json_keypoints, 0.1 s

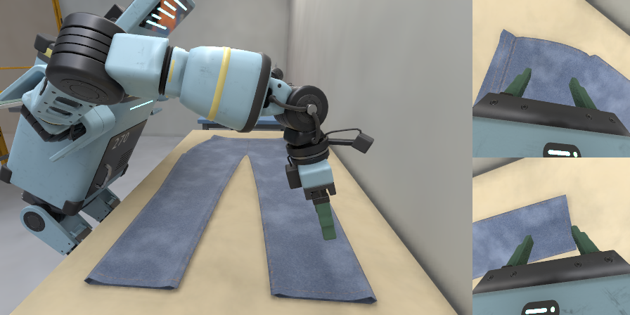R 670 -397 133, 29 -1 -96, -4 -100 0, 76. L 658 408 134, 28 9 -96, 29 -96 0, 76. Base. Camera 550 -833 405, -9 94 -34, 100 9 -1
{"right": {"points": [635.4, -395.7, 248.3, 671.7, -349.0, 133.4, 668.0, -445.0, 133.4]}, "left": {"points": [625.3, 397.8, 248.6, 672.5, 362.4, 133.6, 644.4, 454.2, 133.8]}, "base": [0.0, 0.0, 0.000]}

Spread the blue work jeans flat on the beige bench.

{"right": {"points": [653.5, -395.8, 230.3, 692.7, -350.0, 116.6, 689.2, -442.9, 116.0]}, "left": {"points": [634.9, 418.3, 229.2, 686.3, 386.5, 115.6, 656.8, 474.7, 115.6]}, "base": [-0.1, 0.2, 0.000]}
